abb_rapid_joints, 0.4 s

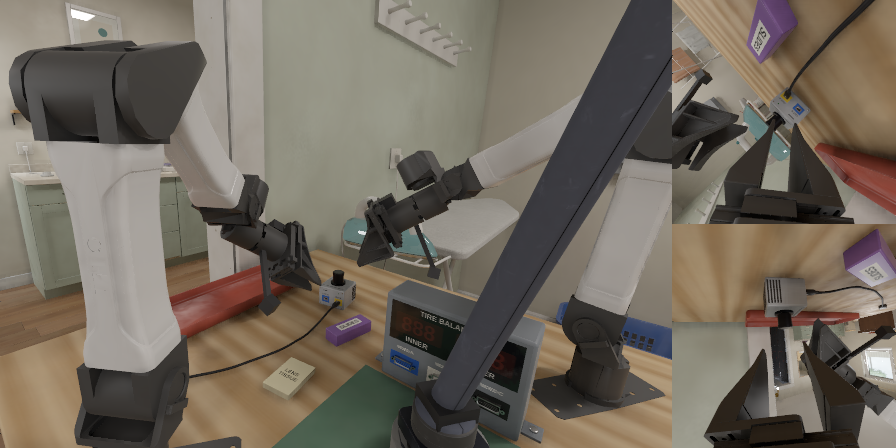R joints 31 -5 129 2 63 -24, 371 -45 109, 38 76 -53, -91 40 -8, 48. L joints 21 0 134 1 51 13, 346 69 70, 29 -78 -55, 53 61 -59, 24. Camera -231 186 342, 93 -26 -25, -26 -97 4
T_ROB_R: MoveAbsJ [30.6,-5.0,129.1,2.4,62.8,-24.2], vmax, fine, tool0;
T_ROB_R: g_MoveTo 48.0;
T_ROB_L: MoveAbsJ [20.7,0.0,134.2,0.7,50.8,12.9], vmax, fine, tool0;
T_ROB_L: g_MoveTo 23.8;

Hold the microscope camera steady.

T_ROB_R: MoveAbsJ [32.6,2.5,131.3,-9.5,62.6,-19.0], vmax, fine, tool0;
T_ROB_R: g_MoveTo 48.1;
T_ROB_L: MoveAbsJ [24.4,4.2,138.1,-10.1,52.0,15.8], vmax, fine, tool0;
